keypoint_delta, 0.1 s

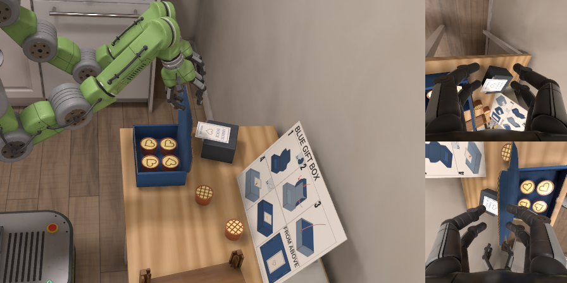R 72 975 1108, 39 92 7, -91 40 -15, 34, tips 19 -25 146, 18 25 146, -18 26 146, -18 -27 146. L 78 1084 1341, 46 88 -10, 86 -42 29, 58, tips 19 37 146, 18 -37 146, -18 -37 146, -18 37 146. Base. Camera 1264, 10 71 69, 99 -14 0

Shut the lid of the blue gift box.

R500506501492505497505498499t500504500i500496500m500496500r500504500 L500500500504498501496502499t500500500i500500500m500500500r500500500 B500500500
